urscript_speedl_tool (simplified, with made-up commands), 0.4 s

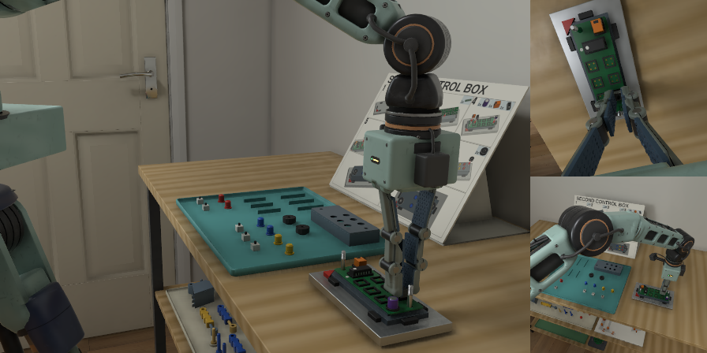R 171 284 634, 0 100 0, 93 0 36, 11. Base. Camera 338, 0 24 97, 100 0 0

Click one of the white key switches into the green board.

speedl(in_tool([-0.002, -0.001, 0.018, 0.00, 0.00, 0.00]), a=5)
rq_move(255)
set_base([0.000, 0.000, 0.000])
